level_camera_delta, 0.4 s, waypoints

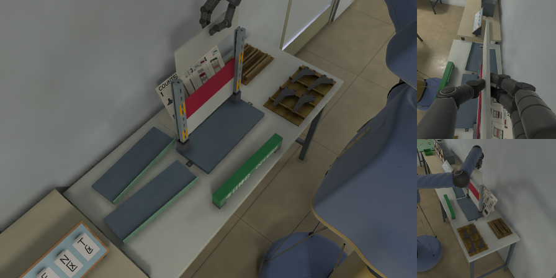R 1 823 1090, -47 77 -42, -75 -10 66, 1, tips 0 -12 176, 15 12 178, -15 11 178. Base. Camera 1399, -1 81 58, 100 1 0

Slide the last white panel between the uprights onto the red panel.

R499513502499502500499t500522488i500482491m500483492 B500500500
